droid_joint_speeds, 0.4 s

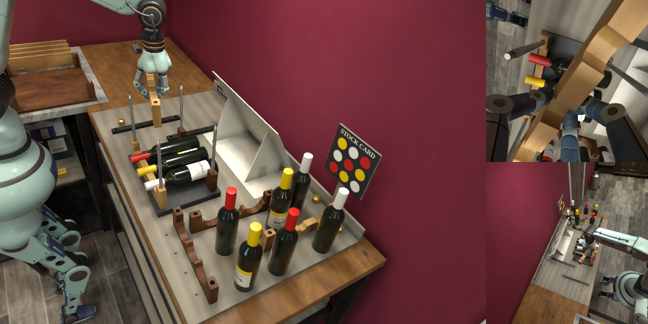R joints 21 10 99 3 67 -9, 425 -150 296, -1 2 -100, 97 -23 -1, 11, tips 0 -25 146, 2 7 143, -5 7 142. Torso joints 311. Base. Camera 112 -1079 868, 45 61 -65, 85 -51 11

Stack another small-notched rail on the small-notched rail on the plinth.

[0.45, -0.15, -0.08, 0.01, 0.25, -0.95, 0.82, 0.000, 0.000, 0.000, 0.000, 0.000, 0.000, 0.000, 0.000, 0.000, 0.000, 0.000, 0.000, 0.000]
